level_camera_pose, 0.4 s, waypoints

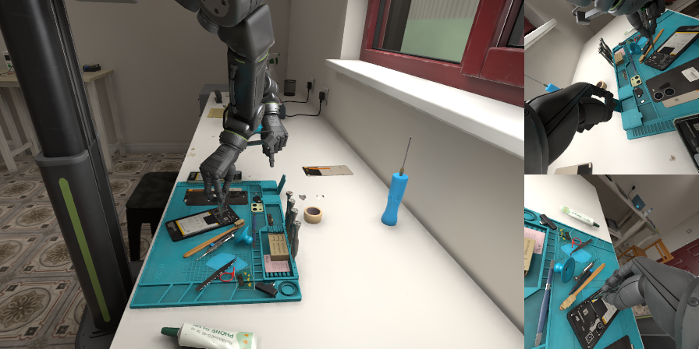R -86 350 570, -5 100 -2, -59 -4 -81, 0, tips 12 33 104, 20 43 105, 4 47 105, -9 36 47, -18 35 43. L 26 338 781, -6 100 -1, -38 -1 92, 0, tips 28 -65 79, 24 -89 104, 5 -33 54, -8 -32 49, -18 -31 46. Base. Camera 1180, 1 45 89, 100 -2 0
R478587393495600498441496419000t500500500i500500500m500500500r500500500l500500500 L506584445494600499462499592000t500500500i500500500m500500500r500500500l500500500 B500500500

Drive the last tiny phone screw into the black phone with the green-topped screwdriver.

R478588392t499506498i499500500m500495498 Li500497498
